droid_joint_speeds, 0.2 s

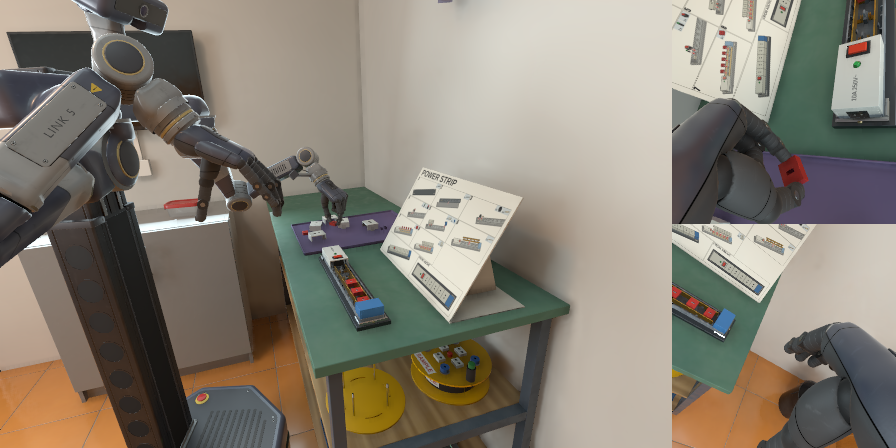R joints 85 81 -42 134 94 -100 35, 321 -260 313, 0 0 -100, 98 17 0, 96, tips 15 -12 123, 21 106 124, 4 106 125, -13 107 122, -28 104 102. L joints 77 44 -67 99 65 -82 -34, 459 302 98, 0 1 -100, -77 64 1, 11, tips 15 -29 124, 15 -65 125, 7 -45 62, -10 -42 56, -22 -42 51. Torso joints 559. Base. Camera 484 -765 454, -2 95 -33, 100 0 -6

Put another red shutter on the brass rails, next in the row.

[0.00, 0.00, 0.00, 0.00, 0.00, 0.00, 0.00, 0.00, 0.000, 0.000, 0.000, 0.000, 0.000, 0.000, 0.000, 0.000, 0.000, 0.000, 0.000, 0.000, 0.000, 0.000, 0.000, -0.22, -0.35, -0.21, 0.54, -0.93, 0.16, 1.24, 1.00, 0.000, 0.000, 0.000, 0.000, 0.000, 0.000, 0.000, 0.000, 0.000, 0.000, 0.000, 0.000, 0.000, 0.000, 0.000, 0.000, 0.000, 0.000, 0.00]
